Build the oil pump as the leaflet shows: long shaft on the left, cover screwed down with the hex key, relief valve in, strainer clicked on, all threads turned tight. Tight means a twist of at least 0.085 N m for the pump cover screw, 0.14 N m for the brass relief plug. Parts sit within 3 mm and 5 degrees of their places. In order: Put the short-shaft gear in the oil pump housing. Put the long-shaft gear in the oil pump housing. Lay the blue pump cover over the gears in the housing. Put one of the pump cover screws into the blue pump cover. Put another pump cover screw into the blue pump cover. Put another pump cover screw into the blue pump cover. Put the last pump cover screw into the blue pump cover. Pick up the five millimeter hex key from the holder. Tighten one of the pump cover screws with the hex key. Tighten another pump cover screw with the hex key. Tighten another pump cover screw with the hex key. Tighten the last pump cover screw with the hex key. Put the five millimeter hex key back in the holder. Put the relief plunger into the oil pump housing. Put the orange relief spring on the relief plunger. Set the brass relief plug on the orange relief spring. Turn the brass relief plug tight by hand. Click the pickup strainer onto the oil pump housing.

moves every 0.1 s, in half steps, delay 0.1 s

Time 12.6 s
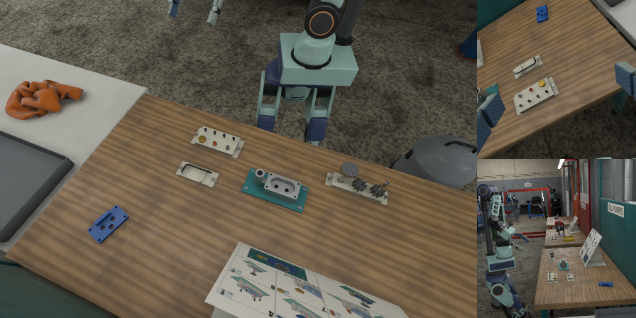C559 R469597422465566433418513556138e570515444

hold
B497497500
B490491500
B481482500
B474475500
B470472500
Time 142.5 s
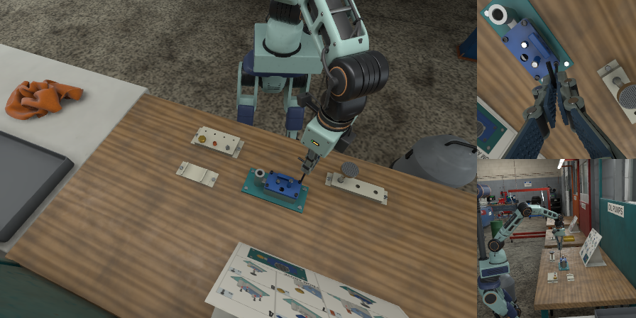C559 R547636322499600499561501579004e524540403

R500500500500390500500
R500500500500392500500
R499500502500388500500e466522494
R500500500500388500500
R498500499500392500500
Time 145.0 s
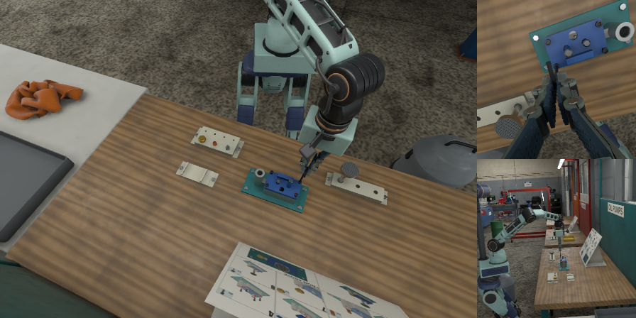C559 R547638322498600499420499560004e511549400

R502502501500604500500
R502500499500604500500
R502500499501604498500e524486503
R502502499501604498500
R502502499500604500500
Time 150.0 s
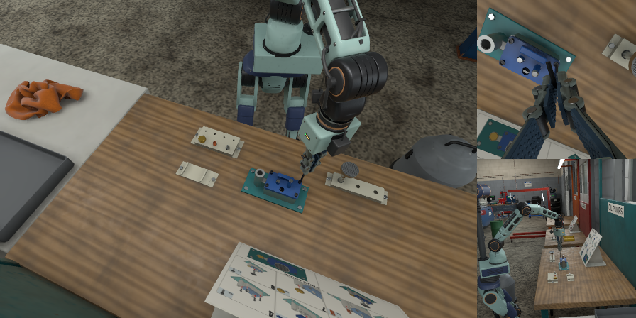C559 R547636322499600500588501547004e528539403

R499500502500390500500
R498500499500390500500
R500500500500388500500
R500500500498390499500
R500500500498390499500e466520494
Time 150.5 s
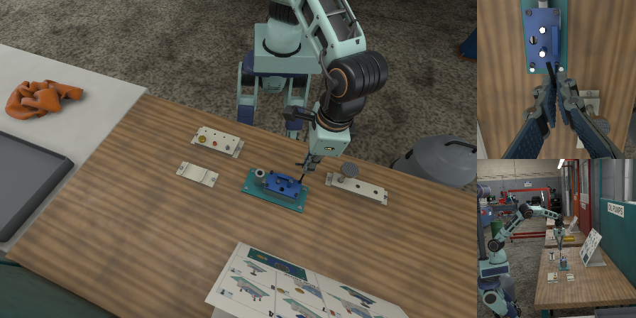C559 R547636322499600500493500600004e518543402

R500500500500390500500
R500500500500392500500
R500500500500390500500
R500500500498390499500
R500500500500390500500
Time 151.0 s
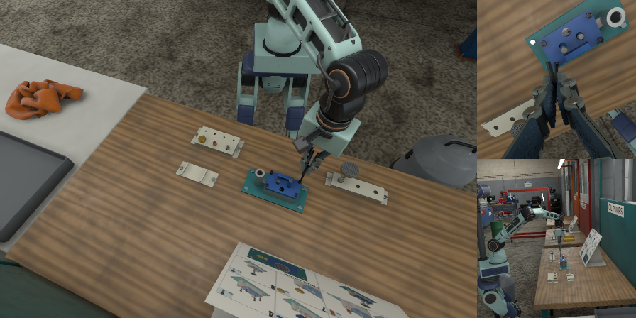C559 R547636322499600500415499552004e512548400

R500500500500390500500e471530492
R500500500500390500500
R498500501500396500500
R500502500498436499500
R500506500
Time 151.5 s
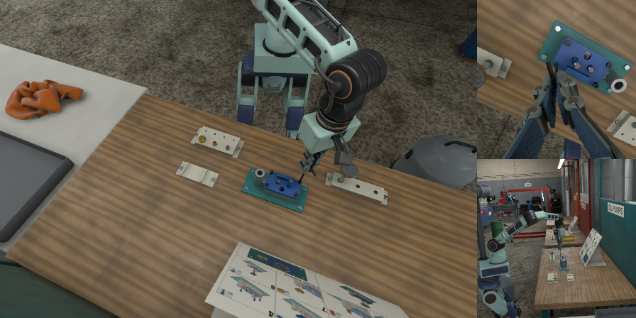C559 R547636322499600500409499459004e505555398

R500510500
R500512500
R500508500
R501504498500500500500
hold
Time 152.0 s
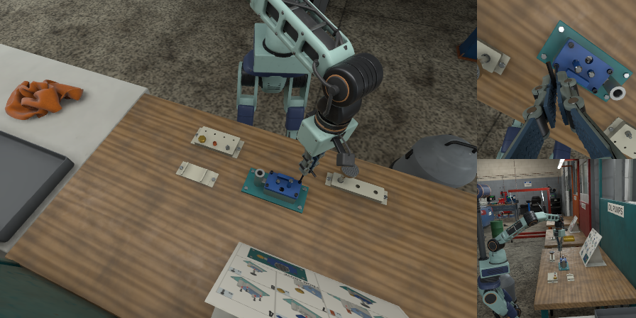C559 R547639322499600500411499455004e504556398

hold
R500500500500544500500e503494503
R500500500500588500500
R500500500500604500500
R502500501499604502500
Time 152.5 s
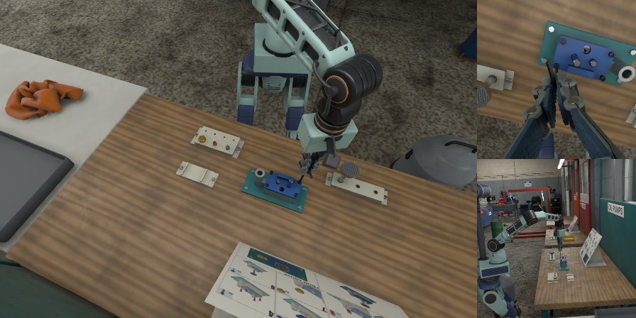C559 R547639322499600500400499496004e506555398

R502500501499604502500e524476505
R502500501500604500500
R500502500500604500500
R502502499500604500500
R502502499502604501500
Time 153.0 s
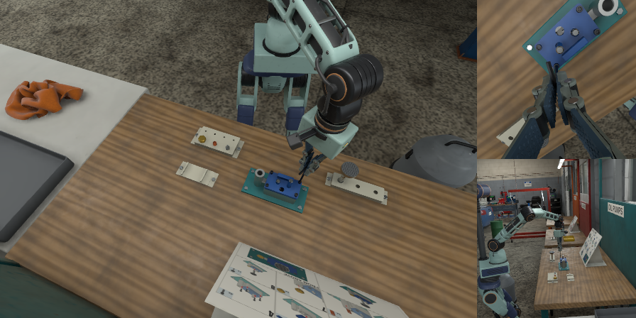C559 R547639322499600499442500581004e512548400

R502502499500604500500e524486503
R502502501500604500500
R502502501500604500500
R502502499500606500500
R502502499500604500500
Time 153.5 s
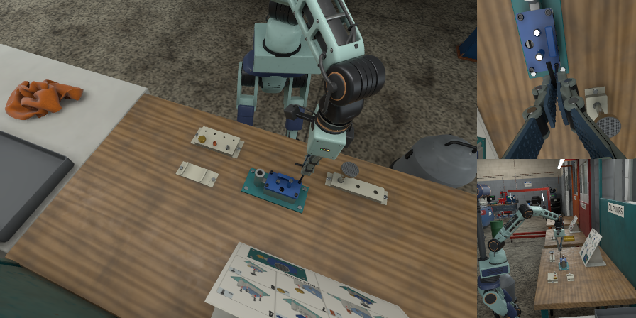C559 R547638322498600499536501593004e520543401

R501502498501602498500
R501502498501604498500
R501504498500604500500e520492502
R502504499500604500500
R500504500500604500500
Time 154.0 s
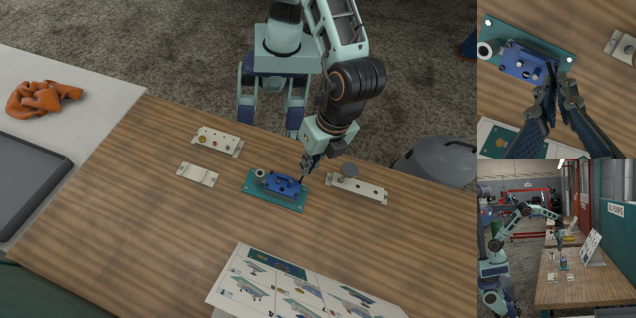C559 R547638322498600500599502511004e529539402

R500504500500604500500
R500504500500602500500
R500504500500604500500
R500504500500606500500
R500504500500604500500e518496501
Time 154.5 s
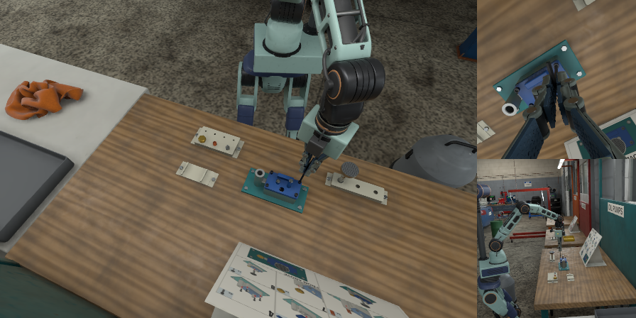C559 R547638322499600500571501429004e535537403

R500504500500604500500
R500504500500604500500
R500504500500606500500
R502504501499604502500
R500506500499604502500
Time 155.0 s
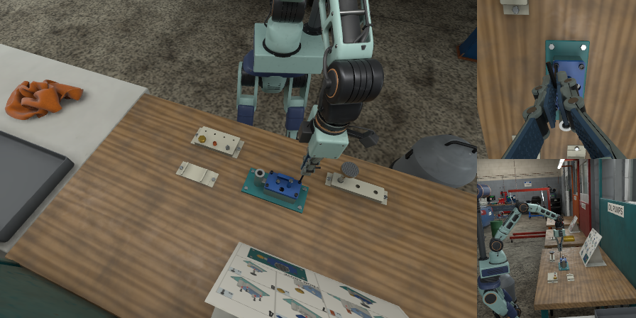C559 R546638322499600500480500402004e541536403

R500506500500606500500e518500501
R500506500500606500500
R500506500500598500500
R500506500499560502500
hold
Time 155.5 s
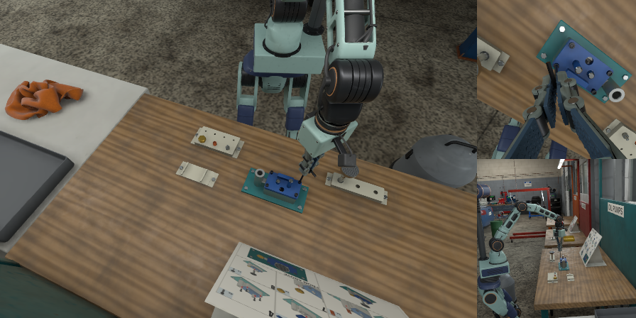C559 R547638323499600500408499460004e549535404

R499506498500502500500
hold
R500504500
R500496500498492501500
R500490500500478500500
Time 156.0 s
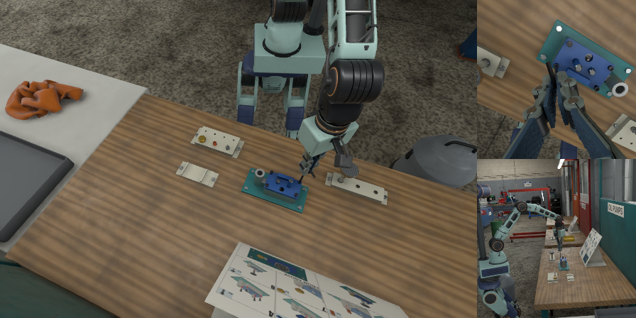C559 R547638323498600499409498459004e549535404

R499488498500442500500
R498496499500408500500
R499500502500392500500
R500500500500390500500
R500500500501390498500e468502497
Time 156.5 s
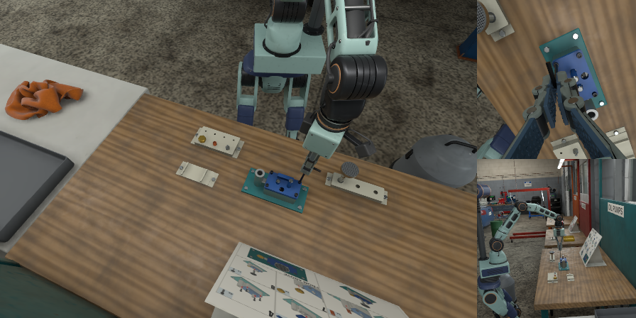C559 R547636322498600499466499406004e544535404

R500500500502390499500
R498500499500388500500
R500500500500390500500
R502498501500390500500
R500498500500390500500e469506499
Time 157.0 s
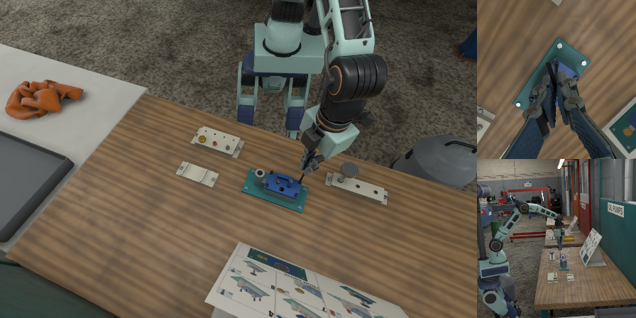C559 R547636322498600500556501417004e538536404

R500500500501390498500
R500502500501388498500
R500500500500390500500
R500500500500388500500
R500500500500390500500
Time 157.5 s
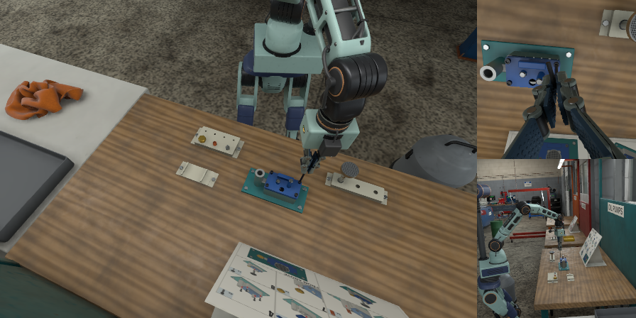C559 R547636322498600500598502517004e529538403

R500500500500390500500
R499498502500388500500e467514499
R500500500500388500500
R500500500498390499500
R500500500500390500500
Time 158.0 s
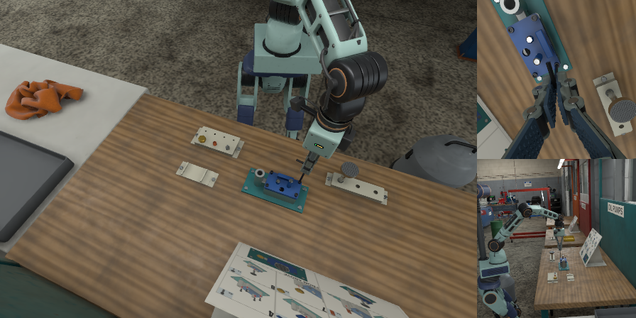C559 R547637322498600500534501594004e521541402

R500500500500390500500
R501500498501392498500e467520492
R500500500500390500500
R500500500498390499500
R499500502500390500500
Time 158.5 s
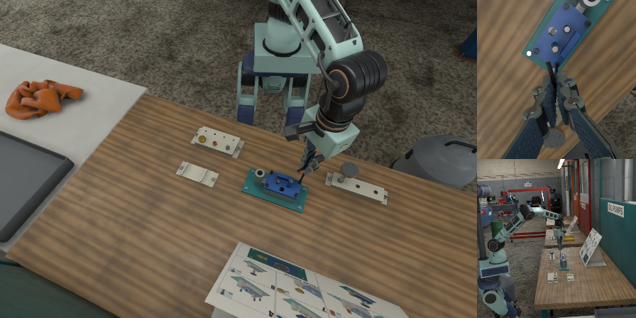C559 R547637322499600500435499576004e513546401

R498500501500390500500e471528493
R500500500500390500500
R500500500498390499500
R500500500498390499500
R500500500500398500500e476530491
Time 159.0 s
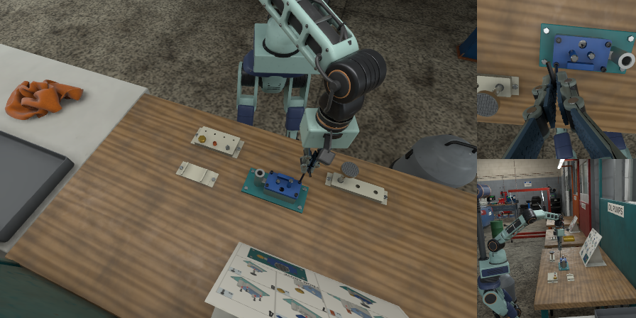C559 R547637322499600499401499483004e506553399

R501502498500434500500
R501506498
R500510500
R499512502500500500500
R500508500
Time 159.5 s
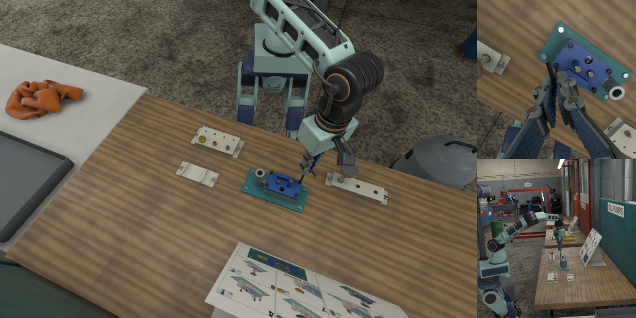C559 R547638322499600499411499455004e504556398

hold
hold
R500498500
R500486500
R500464500e501494502
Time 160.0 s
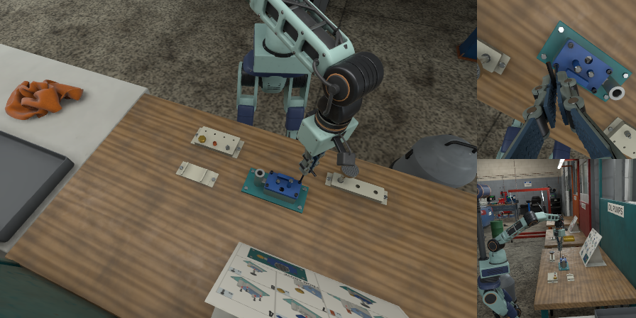C559 R547637322499600499411499455004e504556398

R499454502e498498501
R499470502
hold
hold
R500500500
